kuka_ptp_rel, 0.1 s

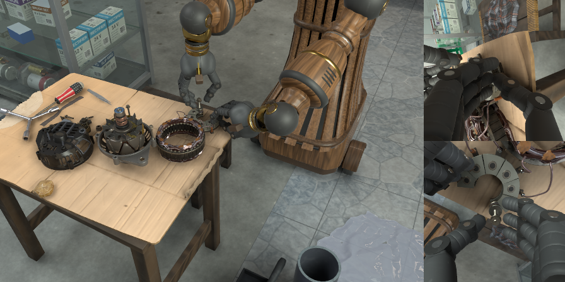R joints 8 -7 95 -7 -103 53, 492 -193 561, 1 0 -100, 60 -80 0, 22, tips 0 -20 145, 23 19 147, 0 19 147, -23 19 147. L joints 36 -14 26 45 -81 -117, 513 -111 526, -30 -79 -54, 20 50 -84, 0, tips 0 7 145, 23 -4 145, 0 -7 148, -23 -8 147. Torso joints 582. Camera 1271 288 1242, -64 -37 -68, -48 88 -2

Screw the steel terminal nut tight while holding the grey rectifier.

R: PTP_REL {A1 0.04, A2 -0.04, A3 -0.09, A4 -0.23, A5 -0.06, A6 -10.89}
R: GRIP(21.7)
